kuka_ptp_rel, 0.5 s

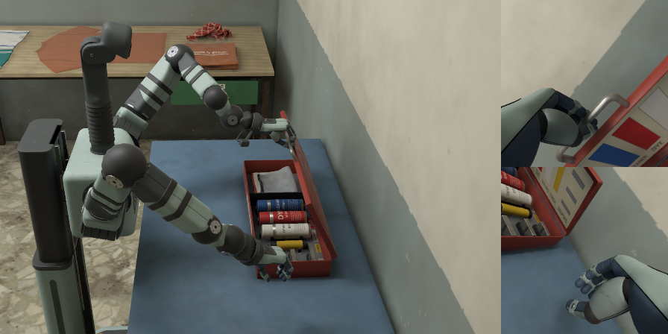R joints 166 29 -19 121 -14 -5 -48, 491 -310 154, 16 7 -99, 93 33 17, 19, tips 12 23 104, 18 55 105, 4 55 106, -11 55 102. L joints 141 28 59 114 59 32 -8, 585 119 279, 55 0 -83, -83 0 -55, 0, tips 13 -37 103, 18 -43 105, 4 -39 104, -11 -41 103. Torso joints 661. Base. Camera 316 -1406 1132, 8 85 -52, 100 -8 3

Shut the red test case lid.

L: PTP_REL {A1 0.52, A2 0.18, A3 -0.35, A4 3.67, A5 1.35, A6 2.42, A7 3.23}
L: SET_thumb({thumb_x -0.7, thumb_y -1.0, thumb_z -0.6})
L: SET_ring({ring_x 0.5, ring_y 1.3, ring_z -0.9})
